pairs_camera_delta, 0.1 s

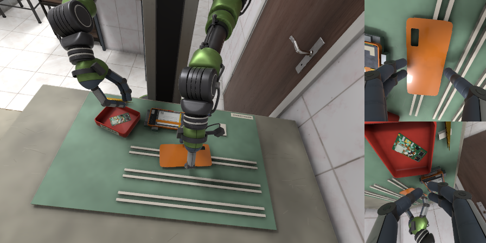R -184 -66 548, 52 57 63, 33 -82 47, 8, tips 0 -13 145, 12 12 147, -12 12 147. L 13 94 550, -13 54 83, 6 84 -54, 67, tips 0 43 146, 12 -41 146, -12 -41 147. Base. Camera 1388, 13 -56 -82

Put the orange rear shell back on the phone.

R: position x=+0 y=+0 z=+0 grip=+1 thumb thumb_x=+0 thumb_y=+0 thumb_z=+0 index index_x=+0 index_y=+0 index_z=+1 middle middle_x=+0 middle_y=+0 middle_z=+0 | L: position x=-1 y=+5 z=+7 rotation rx=-0.1 ry=-0.1 rz=-0.1 grip=+1 thumb thumb_x=+0 thumb_y=+0 thumb_z=+0 index index_x=+0 index_y=+0 index_z=+0 middle middle_x=+0 middle_y=+0 middle_z=+0 | base forward=+0 left=+0 turn_left=+0.0
